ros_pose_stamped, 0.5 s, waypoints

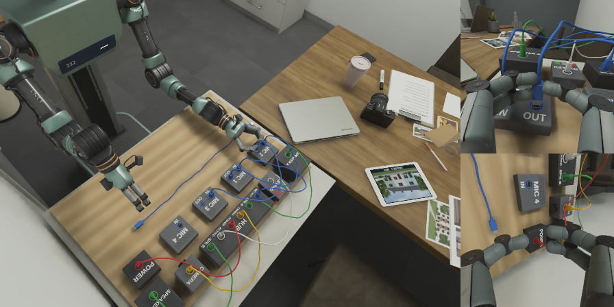R 686 -237 172, 63 0 -78, 78 0 63, 20, tips 0 -19 129, 12 18 130, -12 18 130. L 774 238 73, 99 11 -9, 11 -99 2, 7, tips 0 14 129, 12 -7 130, -12 -12 130. Base. Camera 1052 -356 1006, -30 44 -84, 74 66 8
right_pose: {position: {x: 0.6862, y: -0.2370, z: 0.1723}, orientation: {x: 0.668, y: 0.666, z: 0.235, w: 0.234}}
right_gripper: {position: 0.0204}
right_thumb: {thumb_x: 0.0000, thumb_y: -0.0191, thumb_z: 0.1293}
right_index: {index_x: 0.0115, index_y: 0.0185, index_z: 0.1302}
right_middle: {middle_x: -0.0115, middle_y: 0.0183, middle_z: 0.1305}
left_pose: {position: {x: 0.7738, y: 0.2380, z: 0.0733}, orientation: {x: -0.736, y: -0.047, z: -0.675, w: 0.032}}
left_gripper: {position: 0.0072}
left_thumb: {thumb_x: 0.0000, thumb_y: 0.0145, thumb_z: 0.1289}
left_index: {index_x: 0.0115, index_y: -0.0075, index_z: 0.1302}
left_middle: {middle_x: -0.0115, middle_y: -0.0122, middle_z: 0.1298}
base: {forward: 0.0000, left: 0.0000, turn_left: 0.000}

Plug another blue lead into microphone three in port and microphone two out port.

right_pose: {position: {x: 0.6863, y: -0.2361, z: 0.1724}, orientation: {x: 0.667, y: 0.667, z: 0.236, w: 0.236}}
right_gripper: {position: 0.0202}
right_thumb: {thumb_x: 0.0000, thumb_y: -0.0199, thumb_z: 0.1294}
right_index: {index_x: 0.0115, index_y: 0.0188, index_z: 0.1301}
right_middle: {middle_x: -0.0115, middle_y: 0.0190, middle_z: 0.1303}
left_pose: {position: {x: 0.7740, y: 0.2384, z: 0.0638}, orientation: {x: -0.736, y: -0.040, z: -0.675, w: 0.026}}
left_gripper: {position: 0.0000}
left_thumb: {thumb_x: 0.0000, thumb_y: 0.0030, thumb_z: 0.1215}
left_index: {index_x: 0.0115, index_y: 0.0016, index_z: 0.1247}
left_middle: {middle_x: -0.0115, middle_y: -0.0035, middle_z: 0.1249}
base: {forward: -0.0001, left: 0.0002, turn_left: 0.000}
